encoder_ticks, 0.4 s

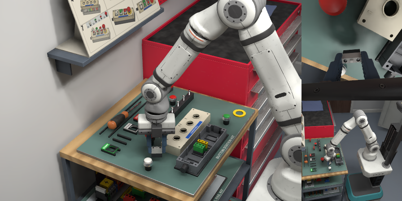R joints -4 24 123 0 32 -118, 495 34 867, 1 0 -100, -85 -53 -1, 33. Torso joints 462. Base. Camera -116 1024 1799, 45 -71 -54, -85 -52 -3
1998,2326,3443,2048,2413,709,33,462,0,0,2048

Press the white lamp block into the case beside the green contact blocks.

2049,2212,3581,2050,2393,917,0,461,0,0,2048
